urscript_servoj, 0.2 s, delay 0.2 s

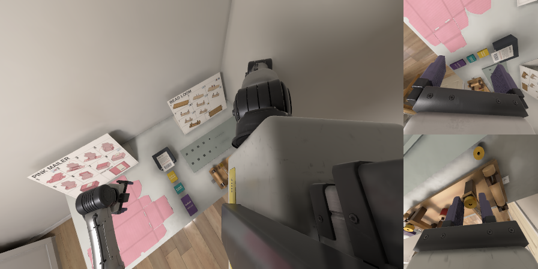R joints -29 60 -79 108 -26 -49 -8, -117 -325 112, 0 0 -100, -94 -34 0, 33. L joints 51 13 -69 87 51 -97 64, 497 4 328, 0 0 -100, 0 -100 0, 94. Torso joints 733. Base. Head -86 69. Camera 164 -56 976, 2 -36 -93, -100 -7 0
servoj([-0.5022, 1.0473, -1.3799, 1.8876, -0.4551, -0.8550, -0.1355]) # right
rq_move(165) # right
servoj([0.8853, 0.2197, -1.2027, 1.5127, 0.8892, -1.6851, 1.1253]) # left
rq_move(0) # left
set_torso([0.733])
set_base([0.000, 0.000, 0.0000])
set_head([-1.5017, 1.1999])

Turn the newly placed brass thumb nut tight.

servoj([-0.3040, 1.0552, -1.6355, 1.8910, -0.4617, -0.9024, -0.8875]) # right
servoj([0.8861, 0.2200, -1.2018, 1.5138, 0.8904, -1.6864, 1.1254]) # left
